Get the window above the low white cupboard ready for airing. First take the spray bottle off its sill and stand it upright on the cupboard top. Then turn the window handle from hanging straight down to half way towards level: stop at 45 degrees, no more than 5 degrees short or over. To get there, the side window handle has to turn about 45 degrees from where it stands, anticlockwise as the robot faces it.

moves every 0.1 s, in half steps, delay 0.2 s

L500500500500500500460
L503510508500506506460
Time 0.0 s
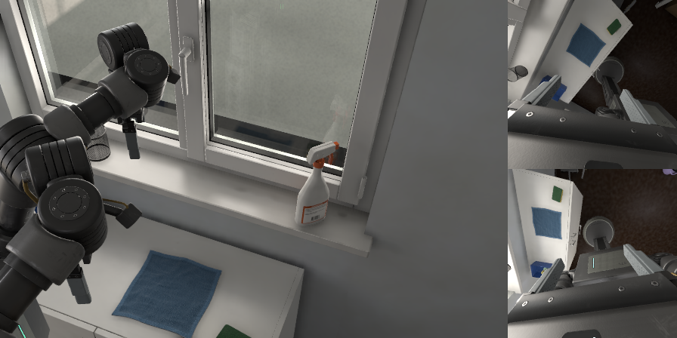C543 R438678373500600500507500400110e415646309 L441684461500600500507500400110e411648407

L509524520502514516460
L518538534501522527460
L527546546501530538465
L533546550498538543500
L534542547497542546500
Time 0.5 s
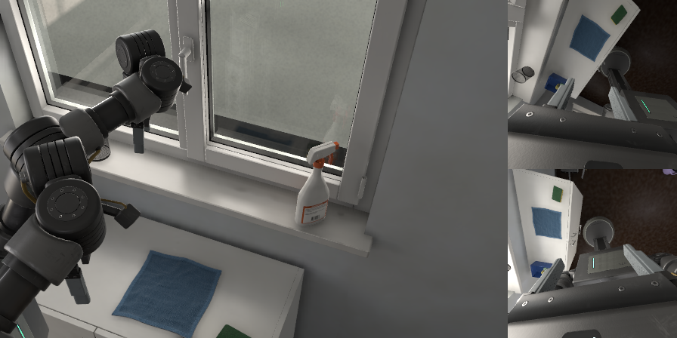C543 R438678373500600500507500400110e415646309 L444690466487599501496501400057e417651410

L532536542495542546500
L532530537495542546500
L535524532493542545500
L536524530491542546500
L537524527490542548500
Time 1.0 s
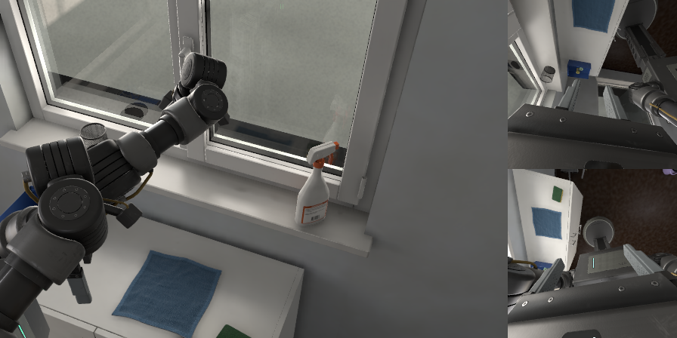C543 R438678373500600500507500400110e415646309 L452699477450586509463488408044e437664412

L539524526488540549500
L540522524488538549500
L542524521486536550500
L541524519487536552500
L540522517489534553500
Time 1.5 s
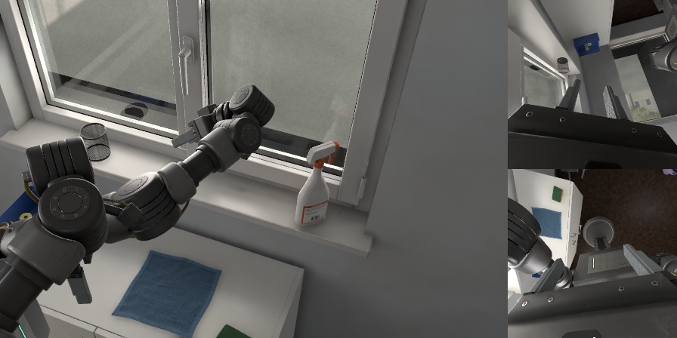C543 R438678373500600500507500400110e415646309 L462705484424561523445459427044e453684413

L542520517490532555500
L544520516490530555500
L546518515490528555500
L547514513491528557500
L548512510491528557500
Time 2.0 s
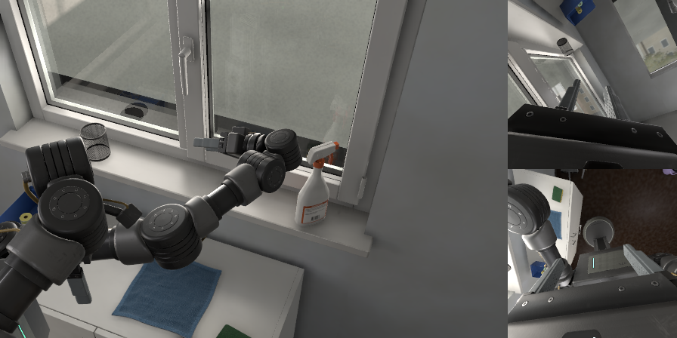C543 R438678373500600500507500400110e415646309 L473710488413525541454428448044e463706413

L550512508490528555500
L550512503490528555500
L549514501488528555500
L549516500489528557500
L547516500486528556500
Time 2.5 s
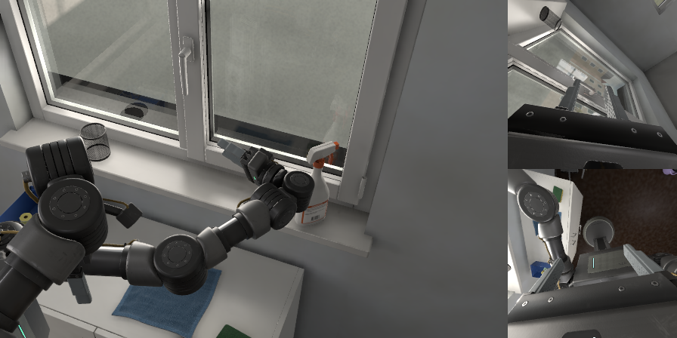C543 R438678373500600500507500400110e415646309 L485714490422489561484408463044e467726411

L549518500486528556500
L548518498486528556500
L546520498486528556500
L545520496488526555500e476594485
L545522495488528555500e471596491
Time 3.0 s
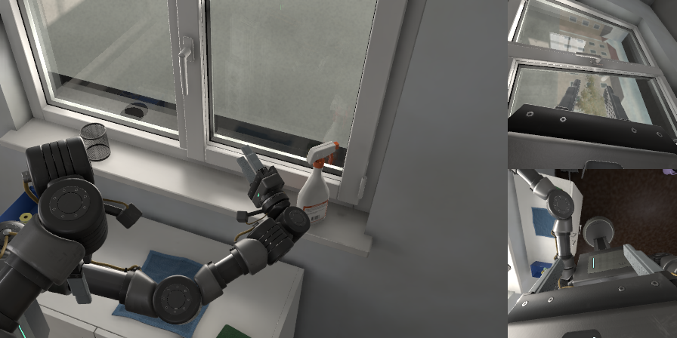C543 R438678373500600500507500400110e415646309 L497718490451465580523406474044e465747403

L544524493488528555500e467596497
L542522491488528555500e467592508
L542524491489528557500e468588524
L542524491486530556500e470576536
L543528491486530556500e474562533
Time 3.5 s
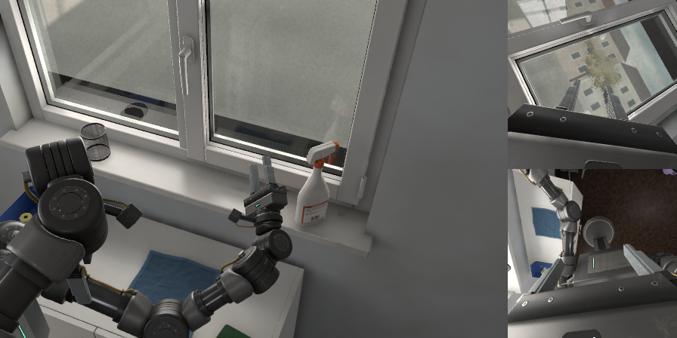C543 R438678373500600500507500400110e415646309 L508724489490460591559424473044e458771402

L542528491487530553500
L542528491488530555500
L540524494488530555500e492518518
L543526495487532553500e501506527
L543528502485532554500e509492526
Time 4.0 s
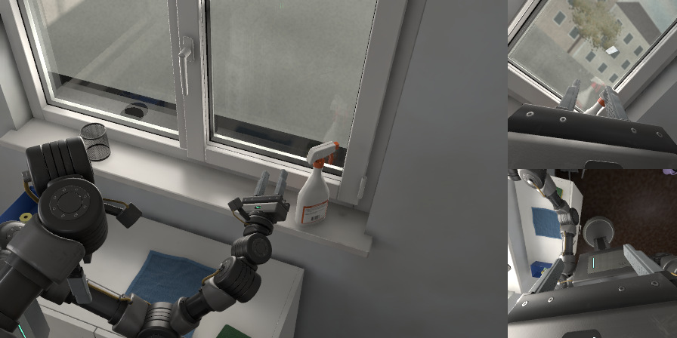C543 R438678373500600500507500400110e415646309 L519731487530476592581455462044e452785407

L544528505485532554500e517476517
L541524509488530551500e524464515
L538524510488528545500
L533518509490522538500
L527514510492518531500
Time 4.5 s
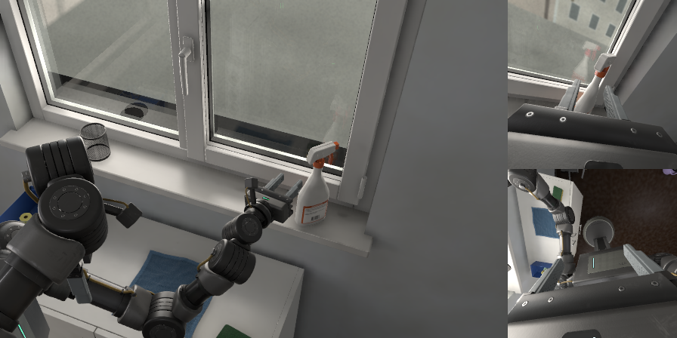C543 R438678373500600500507500400110e415646309 L529737488558506582582488443044e454782413

L517508507494512519500
hold
hold
hold
L503500503
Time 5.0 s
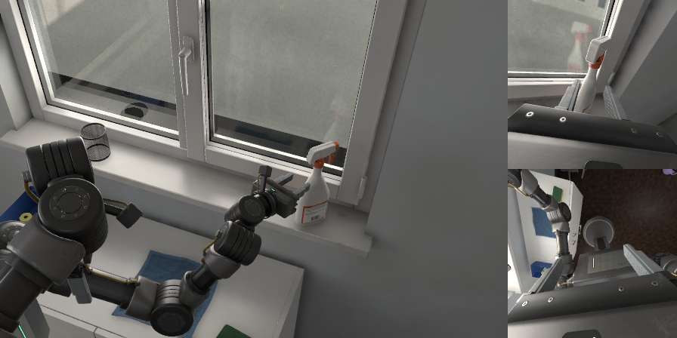C543 R438678373500600500507500400110e415646309 L534740489564521574576500435044e459774416

L518508521501500502500
L534514543
L541516549
L538514548
L535512538
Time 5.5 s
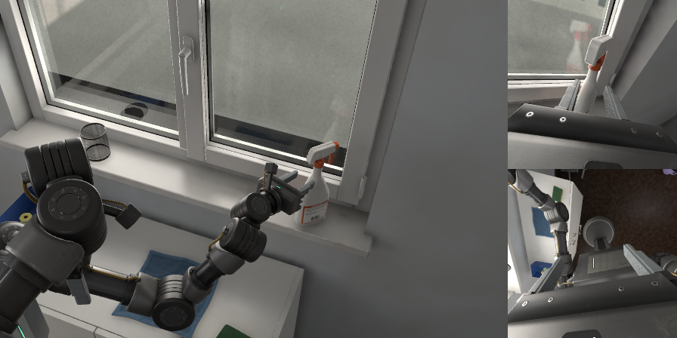C543 R438678373500600500507500400110e415646309 L538742494563521574576500435044e459773419

L530510536
L529506532
L526506531
L518506519
hold
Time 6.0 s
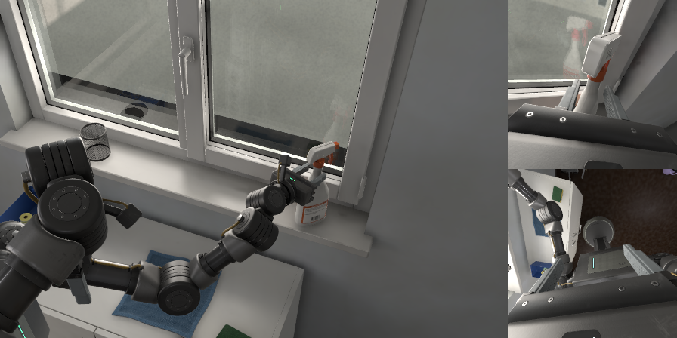C543 R438678373500600500507500400110e415646309 L547744504563521574576500435044e461770427

hold
L497498499500500500494
hold
hold
L500500500500500500494
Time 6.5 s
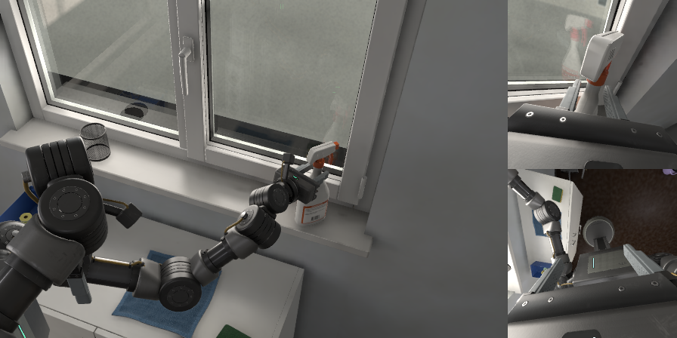C543 R438678373500600500507500400110e415646309 L548745506564521574576500435038e461768428

hold
L500498500500500500494
hold
L499498498500500500494
hold
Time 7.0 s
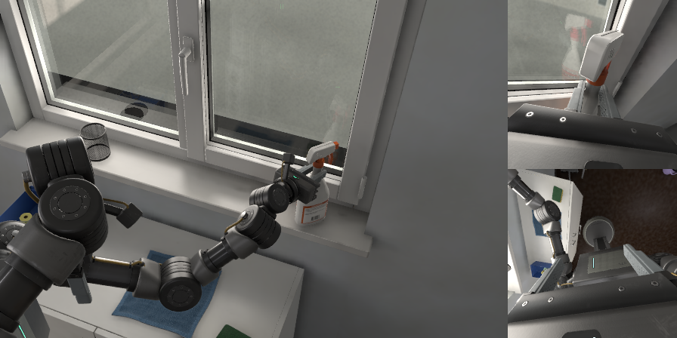C543 R438678373500600500507500400110e415646309 L548745506564521574576500435027e461768428

hold
L497494499
L496478495
L494460489
L489452474
L481460460503500497500
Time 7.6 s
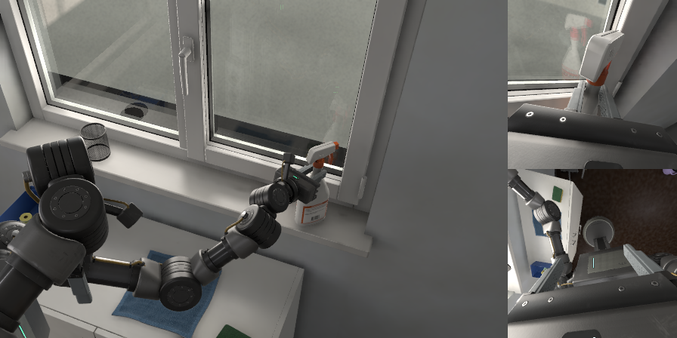C543 R438678373500600500507500400110e415646309 L548745506563522574576501435026e462768428

R494498494 L485474465
hold
hold
hold
hold
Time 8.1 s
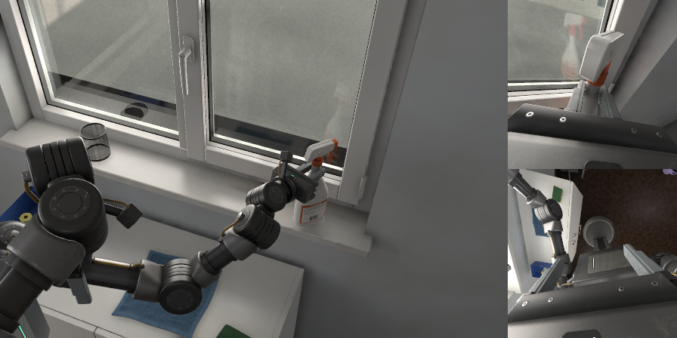C543 R438678373500600500507500400110e415646309 L546738500564521574576500435026e462766425

hold
hold
L494488494
L494488494
L494490496
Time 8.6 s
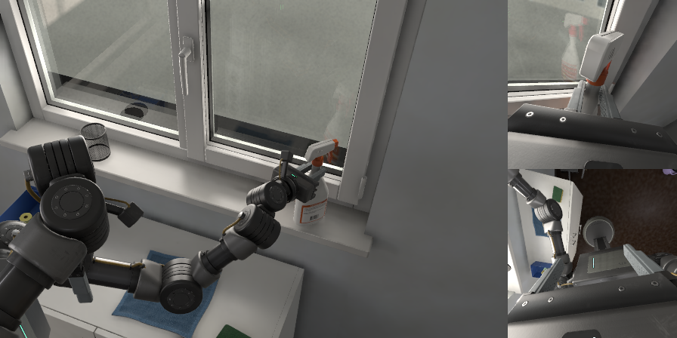C543 R438678373500600500507500400110e415646309 L546738500564521574576500435026e462766425

hold
hold
hold
L480492469
L464492441
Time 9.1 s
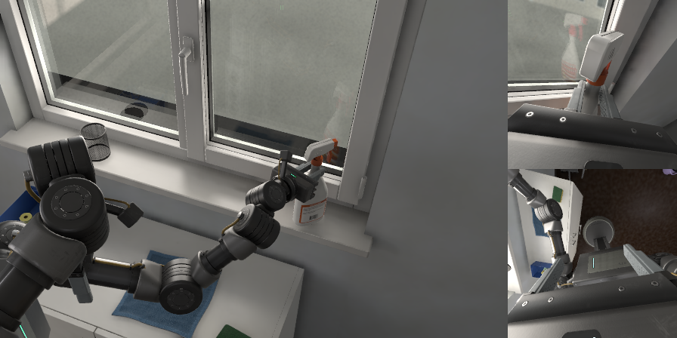C543 R438678373500600500507500400110e415646309 L546738500564521574576500435026e462765425

L451492416
L445496405
L440510409
L436532423
L440560451
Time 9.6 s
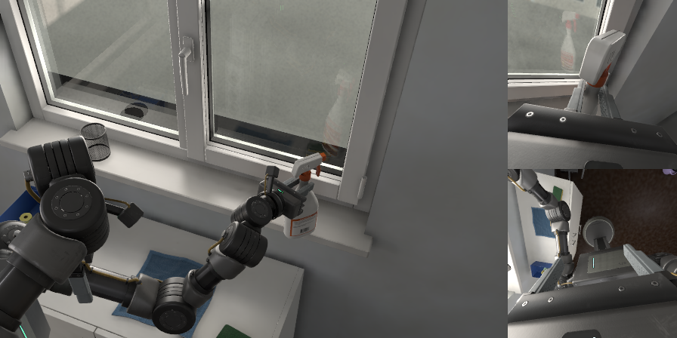C543 R438678373500600500507500400110e415646309 L536738484564521574576500435026e460770415

L445580477
L451594499
L454596508
L455598512502498499500e431588514
L457596511e426588537
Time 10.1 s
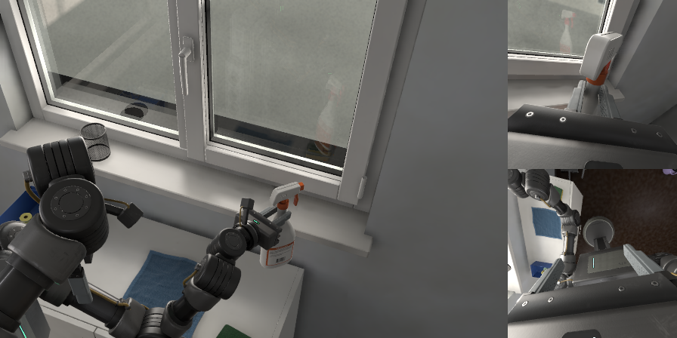C543 R438678373500600500507500400110e415646309 L523756476564521574576500435026e449788405

L459598510e419584542
L461598510e418574532
L469600509
L477600506
L487588500
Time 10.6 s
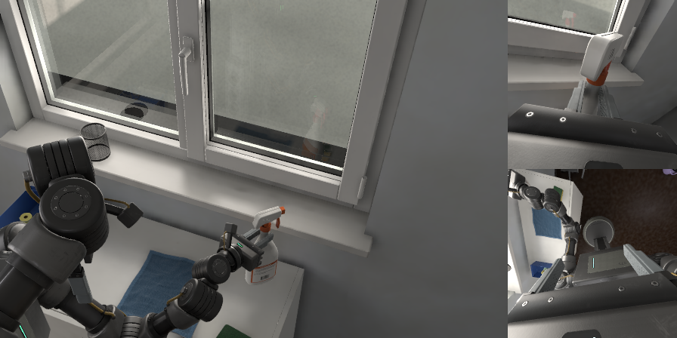C543 R438678373500600500507500400110e415646309 L513781479563521575576500435026e430809412

L495570498
L497544499
L497526499
L497516497
L497512497
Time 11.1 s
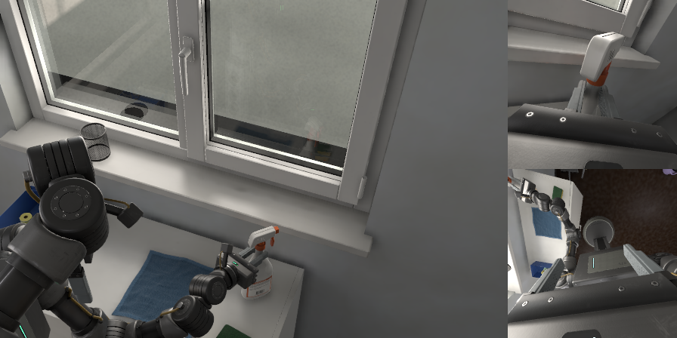C543 R438678373500600500507500400110e415646309 L512800480563521575576500435026e416818415

L497506499
hold
L500506500
hold
hold
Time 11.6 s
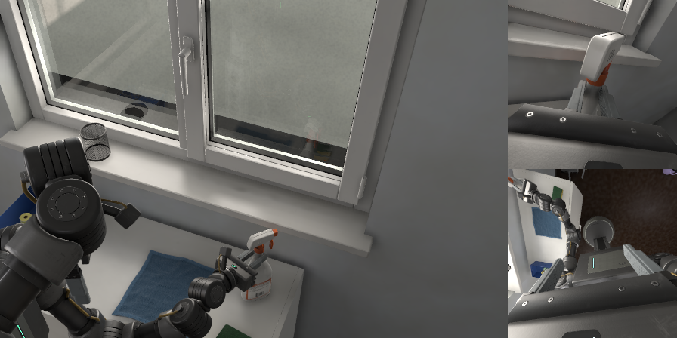C543 R438678373500600500507500400110e415646309 L511802479563520575576500435026e415819415

L501502502
L503502501499500503516
hold
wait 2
L494496496
L479492476
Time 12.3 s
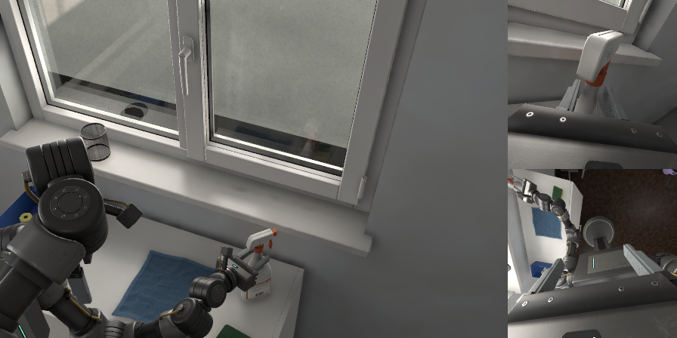C543 R438678373500600500507500400110e415646309 L512803479563521575576501435042e415819415

L460486455e474510480
L445478441e467512484
L438470446500500500505e470512498
L435450479503496497500e482508502
L438430516509492495500e496502506
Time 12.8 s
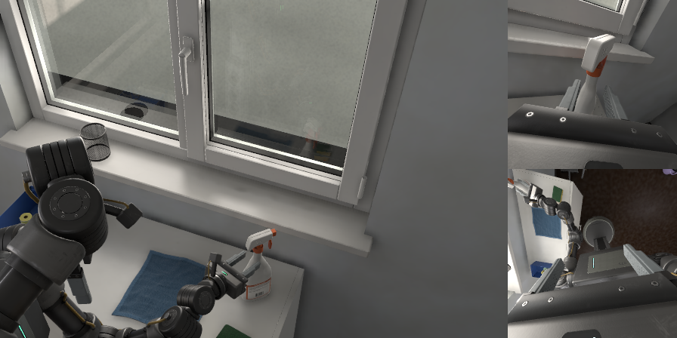C543 R438678373500600500507500400110e415646309 L503799470563521575576500435042e411820412

L442420546513488493500e510496503
L448414561513488493500e520492497
L449414565513490493500e527490503
L449412565513490493500
L449412565513488493500
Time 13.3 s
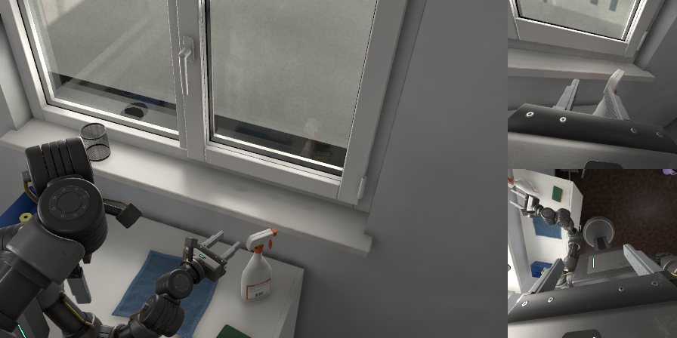C543 R438678373500600500507500400110e415646309 L489781477559512580580502440047e410820412

L450412567512488492500e542480523
L449414565512490492500e546476515
L449414565512490492500
L448414563513490493500
L448412563513488493500
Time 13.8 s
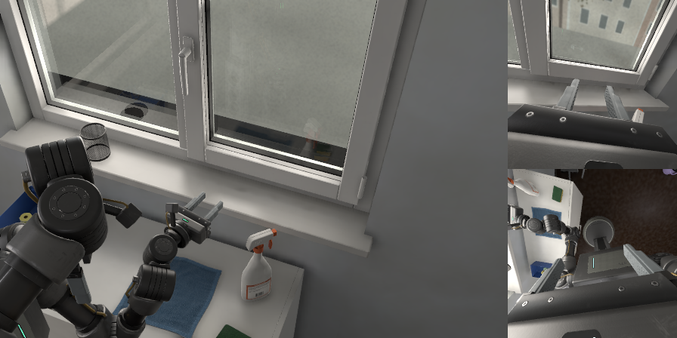C543 R438678373500600500507500400110e415646309 L476760494552500585585502448047e420816417

L449414565513488493500
L451414564512490492500
L449414565512490492500
L448414563513490493500
L448414563513490493500
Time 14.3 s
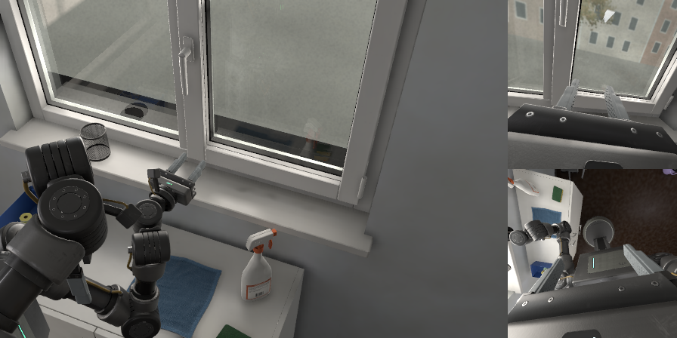C543 R438678373500600500507500400110e415646309 L463738510544488589590502456047e433807430

L449416561511490494500
L456426554510490492500
L463438545509492495500e502466571
L477462525
L491484510
